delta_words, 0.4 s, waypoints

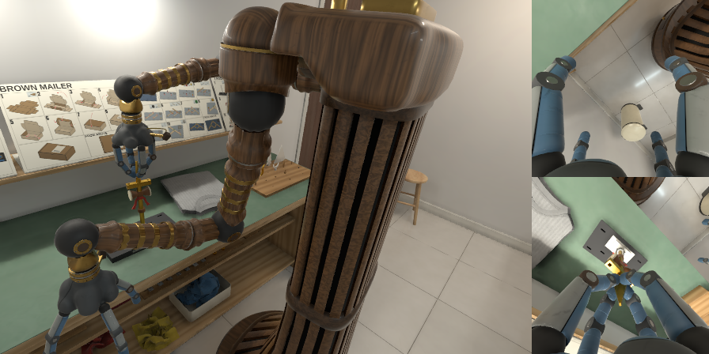R -397 490 935, 0 100 0, -74 0 -67, 5, tips 0 -13 177, 12 -2 177, 0 12 178, -13 1 177. L -361 724 516, 0 100 0, 56 0 83, 195, tips 0 110 179, 110 0 179, 0 -110 179, -110 0 179. Base. Camera 791, 4 45 89, 100 -10 0

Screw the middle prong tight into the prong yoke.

R up 3 cw 2 close 5t499522485i469512477m504468477r531488476 L right 0 tipaway 0 B500500500
